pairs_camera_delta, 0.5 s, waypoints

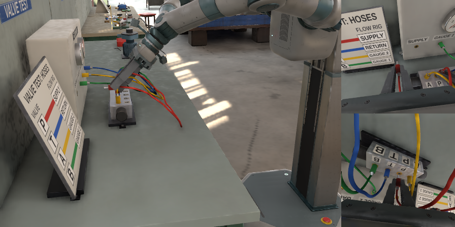R -195 -98 1353, -61 79 -3, 46 32 -83, 15. L -184 -95 1177, -68 71 16, -16 -36 92, 15. Base. Camera 526, -2 -93 -38

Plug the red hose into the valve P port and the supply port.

R: position x=+1 y=+23 z=+9 rotation rx=+0.1 ry=+0.3 rz=+0.0 grip=-15 | L: position x=+0 y=+0 z=+0 grip=-15 | base forward=+0 left=+0 turn_left=+0.0
